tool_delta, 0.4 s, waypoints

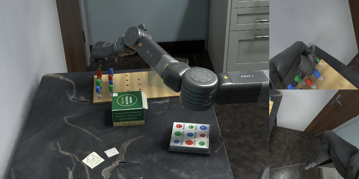R 255 558 1540, 0 100 0, -88 0 47, 96, tips 15 -12 123, 21 106 124, 4 106 125, -13 107 122, -28 104 102. L -163 734 1298, -30 93 23, 87 36 -34, 0, tips 22 -44 80, 17 -50 125, 6 -44 75, -10 -40 66, -22 -39 60. Camera 796, -3 55 84, 100 5 0

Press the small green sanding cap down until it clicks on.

R500504502500500501500 L500500508495499500500t501499500i501505499m500500500r500501501l500500501
